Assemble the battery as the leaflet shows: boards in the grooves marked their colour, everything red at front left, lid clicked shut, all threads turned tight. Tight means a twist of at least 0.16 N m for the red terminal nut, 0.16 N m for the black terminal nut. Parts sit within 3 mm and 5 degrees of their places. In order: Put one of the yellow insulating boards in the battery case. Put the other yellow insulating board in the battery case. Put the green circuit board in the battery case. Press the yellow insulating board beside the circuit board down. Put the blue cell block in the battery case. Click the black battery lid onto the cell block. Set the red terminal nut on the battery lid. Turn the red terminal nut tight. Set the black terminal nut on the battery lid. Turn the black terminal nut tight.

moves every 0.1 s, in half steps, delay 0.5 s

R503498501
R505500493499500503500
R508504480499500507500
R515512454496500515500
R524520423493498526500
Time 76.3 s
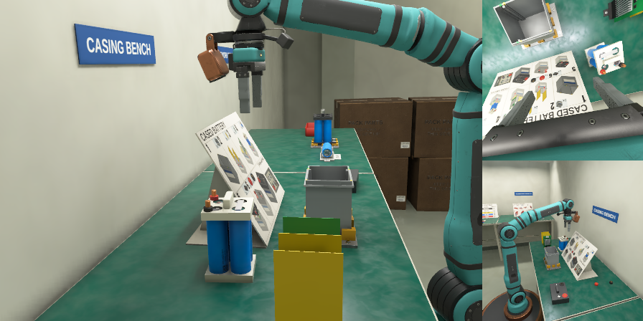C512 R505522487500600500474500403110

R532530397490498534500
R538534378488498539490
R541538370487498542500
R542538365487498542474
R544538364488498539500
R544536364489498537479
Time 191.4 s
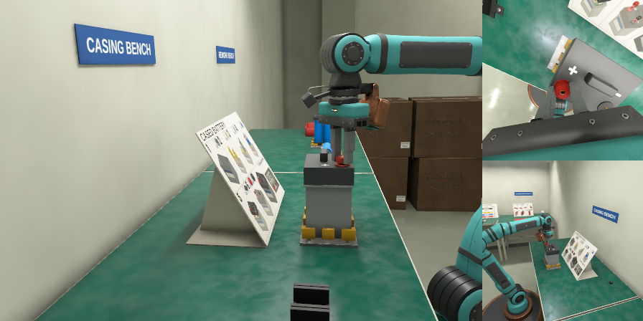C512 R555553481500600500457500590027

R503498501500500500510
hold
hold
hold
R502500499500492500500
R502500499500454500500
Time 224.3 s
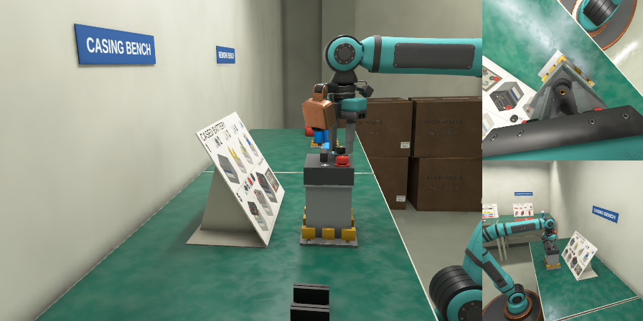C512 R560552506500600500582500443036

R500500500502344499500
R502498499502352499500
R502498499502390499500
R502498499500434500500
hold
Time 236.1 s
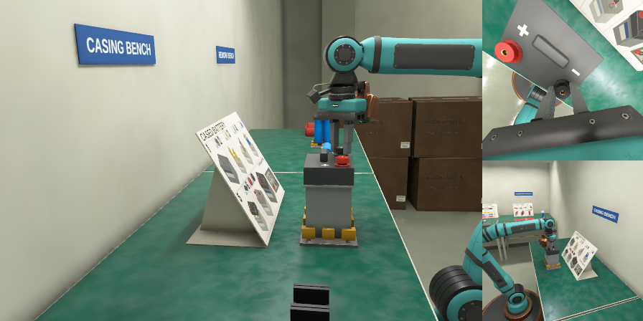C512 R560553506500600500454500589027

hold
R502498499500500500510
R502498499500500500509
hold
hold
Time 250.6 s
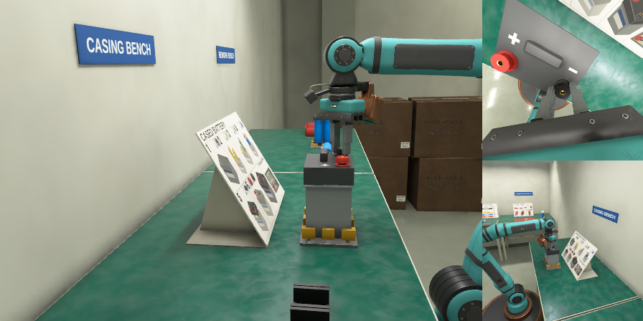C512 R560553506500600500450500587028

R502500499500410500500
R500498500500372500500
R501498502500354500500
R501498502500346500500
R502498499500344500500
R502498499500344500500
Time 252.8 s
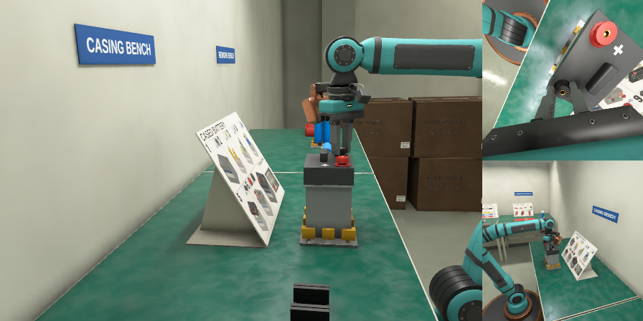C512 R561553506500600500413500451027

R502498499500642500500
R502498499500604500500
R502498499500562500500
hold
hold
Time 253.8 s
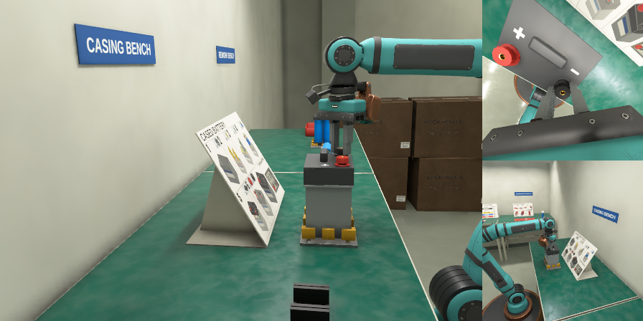C512 R560553506500600500443500582027

hold
R500498500500492500500
R500498500500454500500
R502498499500410500500
R502500499500372500500
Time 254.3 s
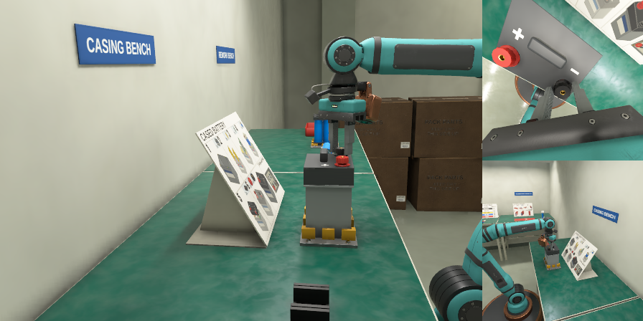C512 R561553506500600500443500582036

R503500501500354500500
R503498501500346500500
R502498499500344500500
R502498499500344500500
R502498499500352500500
R502498499500392500500
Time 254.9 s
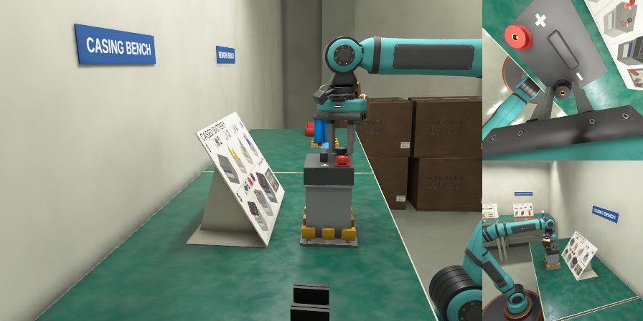C512 R560553506500600500408500540036

R502498499498436501500
hold
R500498500498492501464
hold
hold
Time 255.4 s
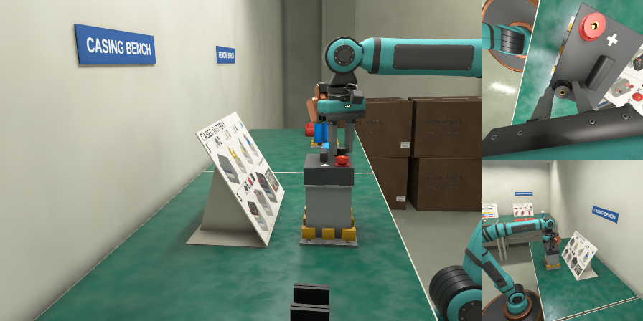C512 R561553506501600500416501445036

hold
R500498500501508502500
R500498500501544502500
R500498500500588500500
R502498499500624500500
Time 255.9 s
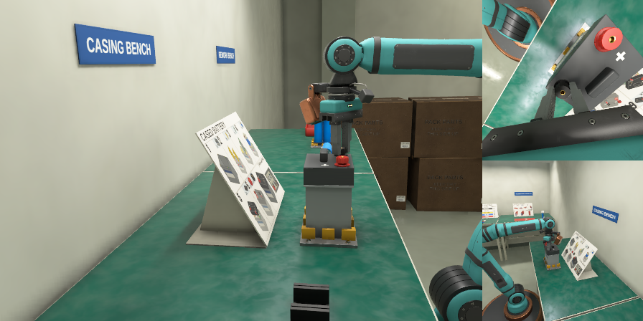C512 R561553506500600500423500436027

R502498499500640500500
R502500499500646500500
R502500499500648500500
R502500499500648500500
R502498499500640500500
R502498499500606500500
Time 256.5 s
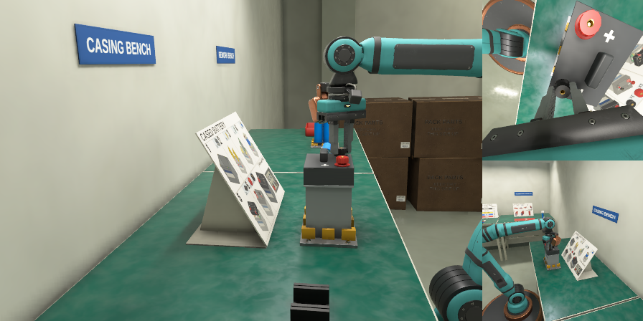C512 R560553507500600500401500483028

hold
hold
hold
hold
hold
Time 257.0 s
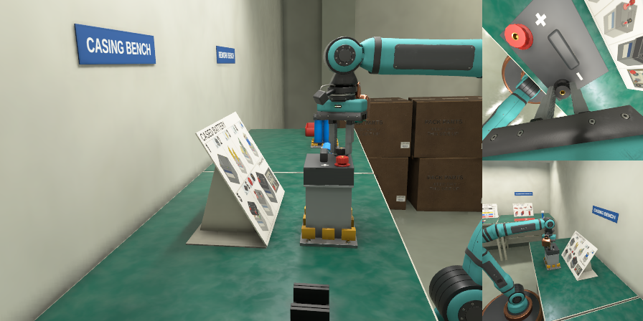C512 R561553506500600500428500569028

R502498499500502500517
hold
hold
hold
hold
hold
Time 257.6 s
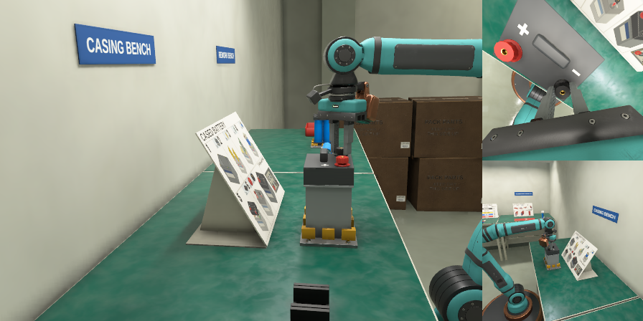C512 R561553506500600500436500577027

R500486500
R502472499
R504448500500500504500
R513432498502500508507
R527426496503500519500
R542428495504500530510
R555436493504500540500
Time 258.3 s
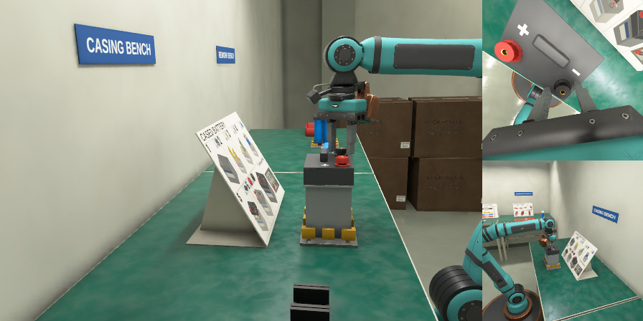C512 R561552506500600500436500577044

R561440492505500547506
R563442491506500548500
R564442490506500548506
R563444491505500547500
R559446493505500542500
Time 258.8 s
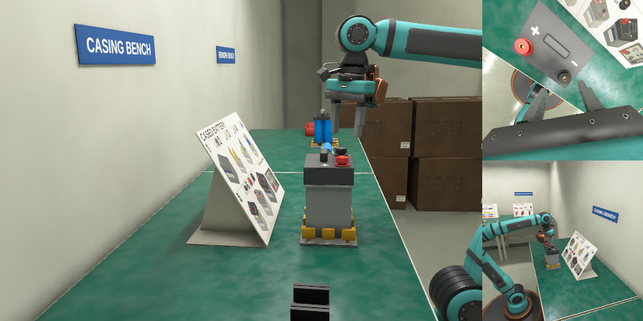C512 R565539506487599502437491577057

R547456495504500536500
R532468497504500525500
R517482498
hold
hold
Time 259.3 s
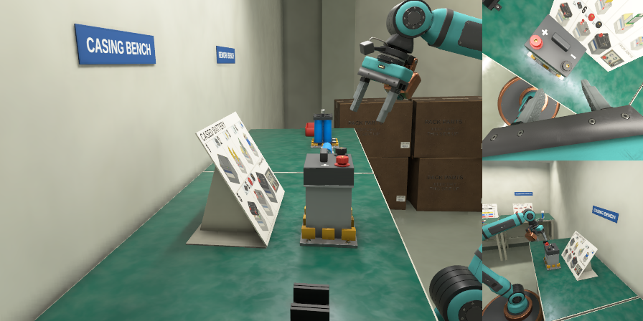C512 R577528504457590505443469576069

hold
hold
hold
R497500499
R496500500
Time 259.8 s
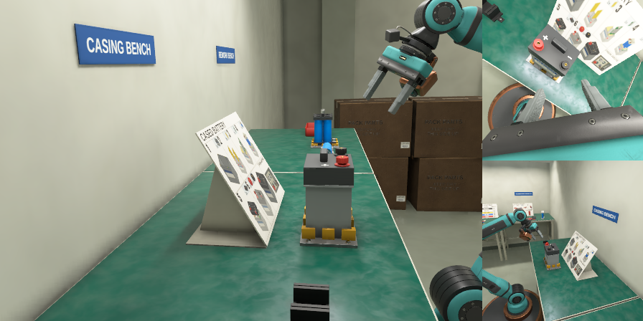C512 R582524504448585506447462576069

hold
hold
hold
hold
hold
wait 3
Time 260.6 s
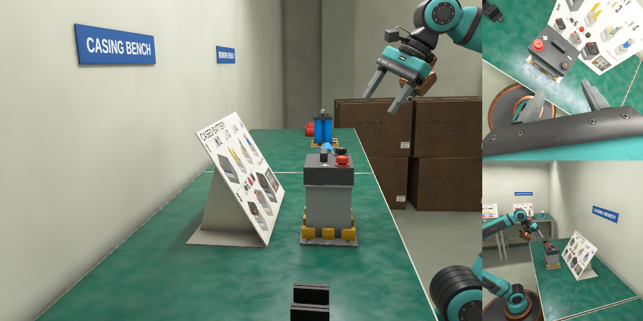C512 R581524504448585506447462576069

hold
hold
hold
hold
hold
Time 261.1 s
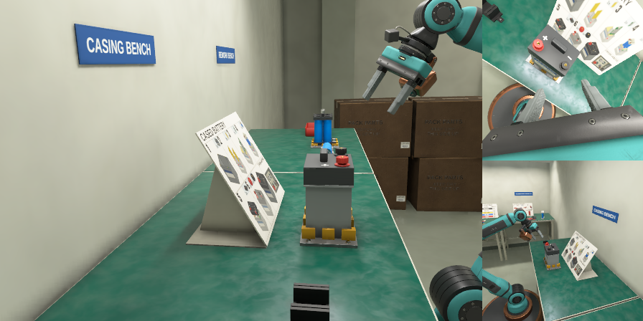C512 R581524504448585506447462576069

done
